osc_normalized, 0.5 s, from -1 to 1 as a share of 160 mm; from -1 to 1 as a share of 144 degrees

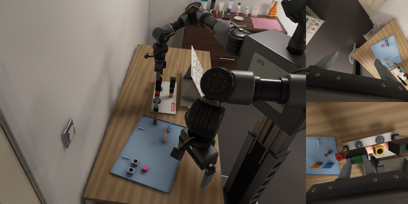R 254 -655 1019, 0 0 -100, -55 -84 0, 33. L 608 177 1338, 0 0 -100, 0 -100 0, 110. Base. Camera 929 482 1952, -37 -65 -66, -89 46 5

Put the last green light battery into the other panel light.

[-0.001, -0.004, -0.038, 0.000, 0.000, 0.000, 0.17, 0.000, 0.000, 0.000, 0.000, 0.000, 0.000, -1.00, 0.000, 0.000, 0.000]
